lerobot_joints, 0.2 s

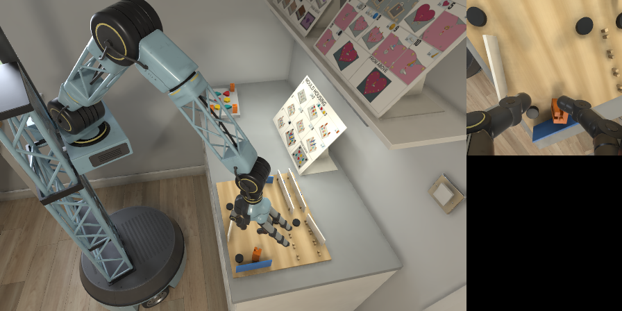R joints 65 42 4 101 -4 35 -5, 393 -607 107, 3 -4 -100, 60 -80 5, 35, tips 0 -30 176, 30 122 160, 0 28 178, -30 123 158. Torso joints 598. Camera 50 -967 966, 41 57 -71, 82 -57 1
{"j1.pos": 64.8, "j2.pos": 41.7, "j3.pos": 4.5, "j4.pos": 100.8, "j5.pos": -4.4, "j6.pos": 35.0, "j7.pos": -4.7, "grip.pos": 23, "thumb_x.pos": 0.0, "thumb_y.pos": -30.5, "thumb_z.pos": 175.6, "index_x.pos": 30.3, "index_y.pos": 121.7, "index_z.pos": 159.7, "middle_x.pos": 0.0, "middle_y.pos": 28.3, "middle_z.pos": 177.6, "ring_x.pos": -30.3, "ring_y.pos": 123.3, "ring_z.pos": 158.3, "t1.pos": 598.4}

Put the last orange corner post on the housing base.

{"j1.pos": 67.5, "j2.pos": 44.4, "j3.pos": 4.1, "j4.pos": 95.6, "j5.pos": -4.1, "j6.pos": 36.7, "j7.pos": -6.7, "grip.pos": 23, "thumb_x.pos": 0.0, "thumb_y.pos": -30.3, "thumb_z.pos": 175.5, "index_x.pos": 30.3, "index_y.pos": 125.6, "index_z.pos": 155.9, "middle_x.pos": 0.0, "middle_y.pos": 28.7, "middle_z.pos": 177.6, "ring_x.pos": -30.3, "ring_y.pos": 125.9, "ring_z.pos": 155.8, "t1.pos": 598.4}
